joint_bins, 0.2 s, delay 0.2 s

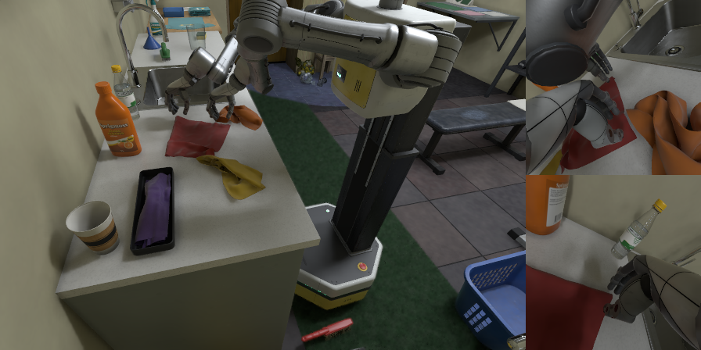R joints 53 63 -69 112 34 -79 95, 672 -316 964, 2 -1 -100, 90 -44 2, 27, tips 15 29 134, 25 73 135, 6 73 135, -12 73 131. L joints 107 6 -112 104 47 -59 123, 510 -235 970, 2 -1 -100, -93 36 -2, 28, tips 15 -29 134, 25 -73 135, 7 -72 135, -12 -73 131. Torso joints 786. Base. Camera 641 734 1505, -23 -72 -66, -96 28 3

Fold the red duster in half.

124 125 127 124 123 132 129 67 128 128 128 128 128 128 128 128 128 128 128 128 123 124 124 123 124 129 127 68 128 128 128 128 128 128 128 128 128 128 128 128 128 128 128 128
